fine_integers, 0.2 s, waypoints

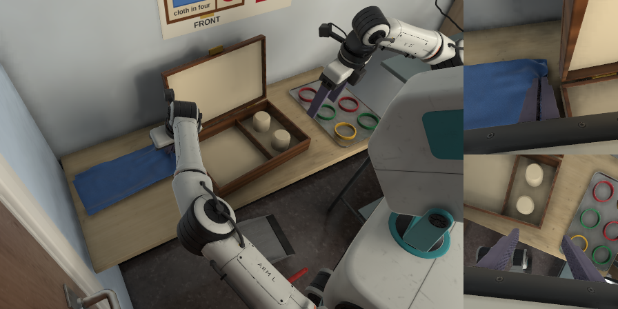R 408 -264 1013, 21 -1 -98, -7 -100 0, 82. L 711 42 852, 44 -8 -89, -27 -96 -4, 4. Base. Camera 129 434 1652, 41 -48 -77, -75 -67 2
40780,-26429,101296,31184,-1154,3257,8241,71068,4153,85231,30054,-4261,7252,360,0,0,0

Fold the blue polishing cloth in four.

40782,-26409,101298,31185,-1154,3261,8241,70725,3035,86331,30047,-4249,7252,366,-3,-3,-2
